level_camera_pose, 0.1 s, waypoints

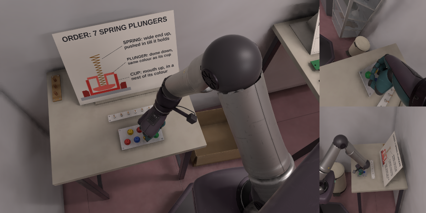R -38 871 347, -1 99 13, -69 9 -72, 0, tips 18 37 107, 19 51 108, 7 43 71, -10 41 63, -21 40 57. Base. Camera 898, -2 88 47, 100 2 0
R491718337499599513431509428000t500500500i500500500m500500500r500500500l500500500 B500500500

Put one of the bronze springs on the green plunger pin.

R491717337498599513431508428000t500501499i500498499l501499501
